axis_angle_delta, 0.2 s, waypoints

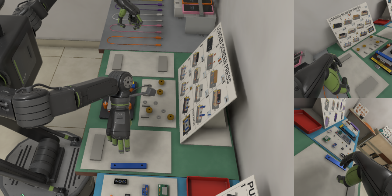R 504 -266 74, 0 1 -100, 4 -100 -1, 29, tips 15 25 125, 24 69 125, 6 69 125, -10 40 66, -21 39 60. L 466 301 154, -6 -32 -95, -98 19 0, 22, tips 16 -21 106, 17 -73 107, 6 -43 74, -10 -40 66, -21 -39 60. Base. Camera 607 -860 934, -3 69 -73, 100 6 1

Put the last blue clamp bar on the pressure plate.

right position: 0.7 -4.0 -1.4; rotation: -0.56 -0.30 0.77 0.6; gripper: 2.9; thumb: 0.0 0.1 -0.1; index: 0.0 0.0 0.0; middle: 0.0 0.0 0.0; ring: 0.0 0.0 0.0; little: 0.0 0.0 0.0
left position: 0.0 0.0 0.0; gripper: 2.3; thumb: 0.0 0.1 -0.1; index: 0.0 -0.1 0.0; middle: 0.0 0.0 0.0; ring: 0.0 0.0 0.0; little: 0.0 0.0 0.0
base: 0.0 0.0 0.0
